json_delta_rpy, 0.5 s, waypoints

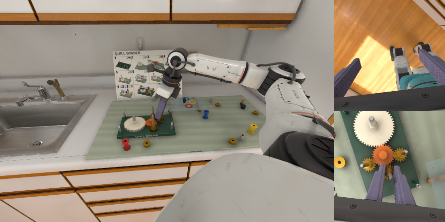R 459 -432 80, 28 10 -96, 31 -95 -1, 18. L 319 192 244, 0 0 -100, 0 -100 0, 128. Base. Head -51 35. Camera 125 -69 443, 51 -64 -57, -78 -62 0

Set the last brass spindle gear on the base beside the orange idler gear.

{"right": {"position": {"x": -0.1, "y": -0.2, "z": -4.5}, "rotation": {"roll": -0.4, "pitch": -0.3, "yaw": -0.2}, "grip": 0.00}, "left": {"position": {"x": -0.2, "y": 0.1, "z": 0.0}}}
